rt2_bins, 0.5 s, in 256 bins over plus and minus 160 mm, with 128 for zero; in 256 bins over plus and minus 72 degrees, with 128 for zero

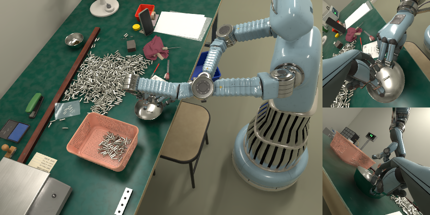R 619 250 807, 40 27 -88, 73 48 48, 9, tips 17 75 126, 26 100 127, 6 100 127, -9 63 72, -20 60 63. L 675 303 863, -7 40 -91, -16 90 41, 56, tips 16 -53 128, 25 -126 127, 6 -126 127, -9 -63 72, -20 -61 63. Camera 213 1018 1996, 28 -51 -81, -93 -35 -10

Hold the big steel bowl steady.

0 129 129 126 128 128 128 244 128 130 129 128 125 127 128 126 128 127 128 126 127 128 126 128 128 128 128 128 128 122 128 128 128 128 128 128 128 128 128 128 128 128 128 128 128
